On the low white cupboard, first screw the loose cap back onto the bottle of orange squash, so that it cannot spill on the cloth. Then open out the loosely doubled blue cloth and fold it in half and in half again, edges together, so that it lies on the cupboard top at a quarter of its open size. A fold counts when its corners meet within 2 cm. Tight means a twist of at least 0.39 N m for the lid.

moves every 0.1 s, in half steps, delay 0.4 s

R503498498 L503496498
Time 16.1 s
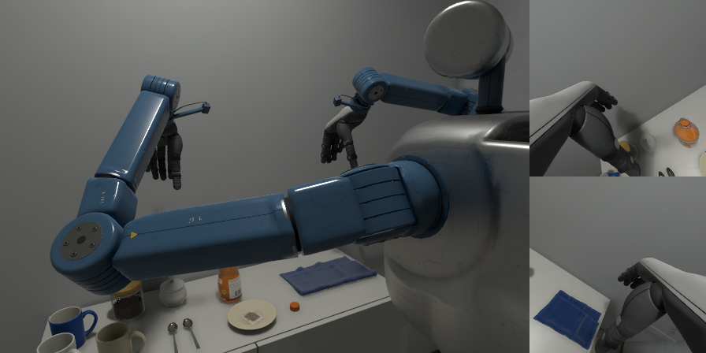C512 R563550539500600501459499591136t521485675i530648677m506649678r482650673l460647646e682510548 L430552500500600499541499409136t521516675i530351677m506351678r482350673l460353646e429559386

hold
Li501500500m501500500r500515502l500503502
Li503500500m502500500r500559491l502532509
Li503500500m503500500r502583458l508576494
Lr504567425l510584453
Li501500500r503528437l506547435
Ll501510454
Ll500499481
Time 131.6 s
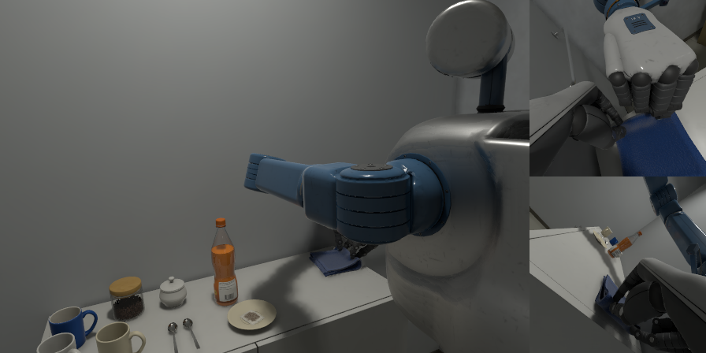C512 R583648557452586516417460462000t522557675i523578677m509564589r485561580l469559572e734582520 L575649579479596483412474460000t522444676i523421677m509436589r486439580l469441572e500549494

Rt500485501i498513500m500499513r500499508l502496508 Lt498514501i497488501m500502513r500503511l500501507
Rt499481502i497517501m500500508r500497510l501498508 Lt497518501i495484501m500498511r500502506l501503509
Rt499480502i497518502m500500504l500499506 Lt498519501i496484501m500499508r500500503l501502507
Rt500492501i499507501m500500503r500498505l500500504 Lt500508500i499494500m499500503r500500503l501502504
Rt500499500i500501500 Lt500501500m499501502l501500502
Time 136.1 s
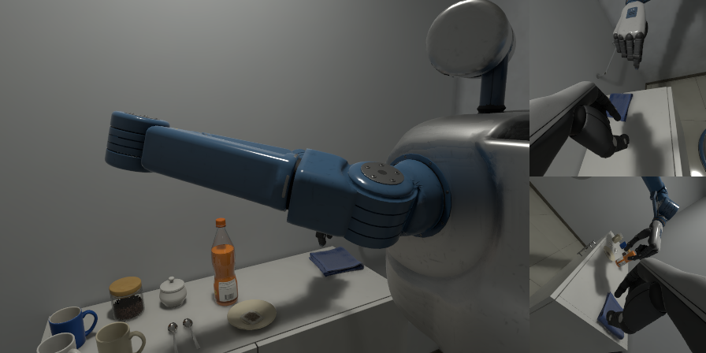C512 R610613532468592523410479461020t521538677i522595678m509561605r486557594l469555585e759550501 L546605504500600500448500415020t521463676i522404678m509438605r486443593l470444585e437515422

Rm499500500
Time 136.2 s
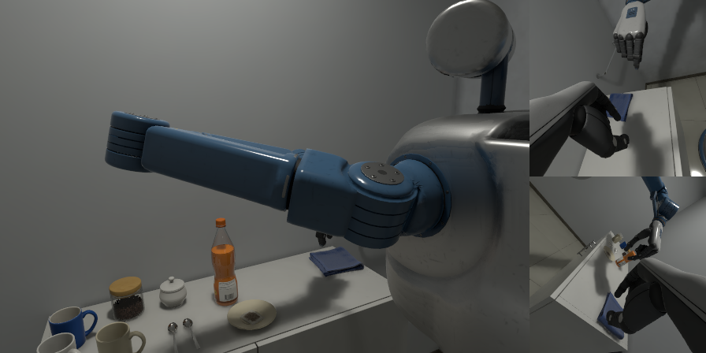C512 R610613532468592523410479461020t521538677i522595678m509561605r486557594l469555585e759550501 L546605504500600500448500415020t521463676i522404678m509438605r486443593l470444585e437515422

hold
hold
hold
Ri501500500
hold
Rm499500500
hold
hold
Rm499500500
hold
Ri501500500
hold
Rm499500500
hold
hold
hold
Rm499500500
hold
hold
Rm499500500
Ri500500499
Ri501500500m498500500
hold
Ri500501500
hold
Ri500501500m499500501
Rm498500501
hold
Ri500500499
Ri500500499m498501500
hold
Ri500500501
Ri500500501
Ri500499500
hold
hold
hold
hold
hold
hold
hold
Rr499500500
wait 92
done
